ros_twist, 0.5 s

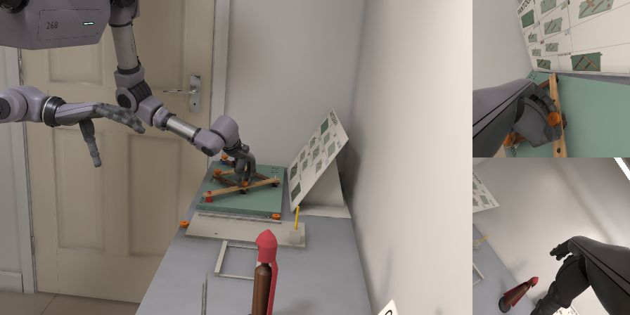R 351 -149 346, 70 8 -71, 60 48 64, 96, tips 15 -12 123, 26 105 124, 5 106 125, -16 106 122, -40 102 103. L 344 494 62, 1 -1 -100, -15 -99 1, 28, tips 15 -26 124, 22 -68 125, 5 -68 126, -11 -40 66, -27 -38 59. Base. Camera 1070 -998 690, -43 85 -31, 88 47 6

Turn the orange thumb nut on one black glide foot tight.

right_twist: {linear: {x: 0.000, y: 0.000, z: 0.000}, angular: {x: 0.00, y: 0.00, z: 0.00}}
right_gripper: {position: 0.096}
right_thumb: {thumb_x: 0.000, thumb_y: 0.000, thumb_z: 0.000}
right_index: {index_x: 0.000, index_y: 0.000, index_z: 0.000}
right_middle: {middle_x: 0.000, middle_y: 0.000, middle_z: 0.000}
right_ring: {ring_x: 0.000, ring_y: 0.000, ring_z: 0.000}
right_little: {little_x: 0.000, little_y: 0.000, little_z: 0.000}
left_twist: {linear: {x: 0.002, y: 0.003, z: 0.000}, angular: {x: 0.00, y: 0.00, z: 1.95}}
left_gripper: {position: 0.027}
left_thumb: {thumb_x: 0.000, thumb_y: 0.000, thumb_z: 0.000}
left_index: {index_x: 0.000, index_y: 0.000, index_z: 0.000}
left_middle: {middle_x: 0.000, middle_y: 0.000, middle_z: 0.000}
left_ring: {ring_x: 0.000, ring_y: 0.000, ring_z: 0.000}
left_little: {little_x: 0.000, little_y: 0.000, little_z: 0.000}
cmd_vel: {linear: {x: 0.000, y: 0.000}, angular: {z: 0.000}}
